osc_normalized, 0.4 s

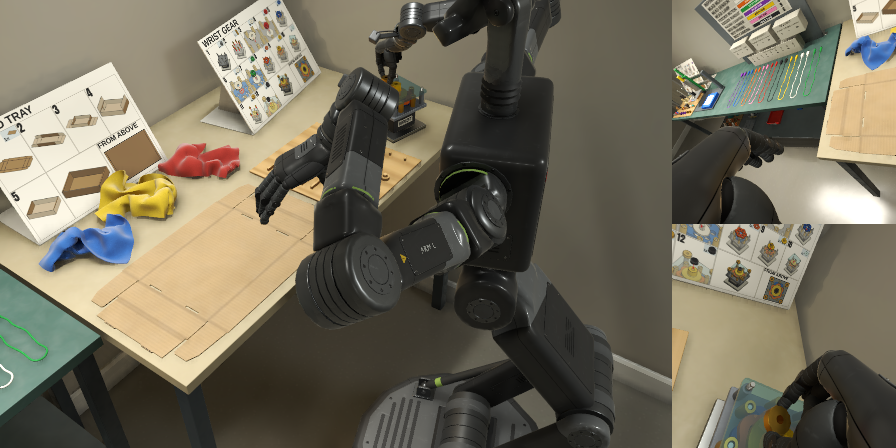R 327 -634 165, -1 1 -100, 67 -74 -1, 12, tips 15 28 124, 15 64 125, 7 45 63, -10 42 56, -22 42 51. L 276 239 387, 0 0 -100, -94 -34 0, 96, tips 15 12 123, 21 -106 124, 4 -106 125, -13 -107 122, -28 -104 102. Base. Camera -34 1056 1069, 23 -74 -64, -96 -27 -3

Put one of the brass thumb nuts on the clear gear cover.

[-0.062, -0.433, -0.034, -0.011, -0.001, 0.278, 1.00, 0.000, 0.000, 0.000, 0.000, 0.000, 0.000, 0.000, 0.000, 0.000, 0.000, 0.000, 0.000, 0.000, 0.000, 0.000, -0.001, -0.003, 0.001, 0.000, 0.000, 0.000, -1.00, 0.000, 0.000, 0.000, 0.000, 0.000, 0.000, 0.000, 0.000, 0.000, 0.000, 0.000, 0.000, 0.000, 0.000, 0.000, 0.000, 0.000, 0.000]
